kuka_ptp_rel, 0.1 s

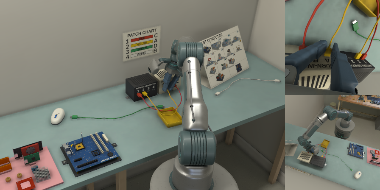R joints 16 56 61 15 70 -35, 703 -138 875, -4 26 -96, -21 94 26, 17. Torso joints 137. Base. Camera -792 471 1909, 79 -25 -56, -29 -96 2

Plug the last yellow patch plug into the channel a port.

PTP_REL {A1 -0.11, A2 0.27, A3 -0.53, A4 -0.01, A5 0.23, A6 0.17}
GRIP(0.0)
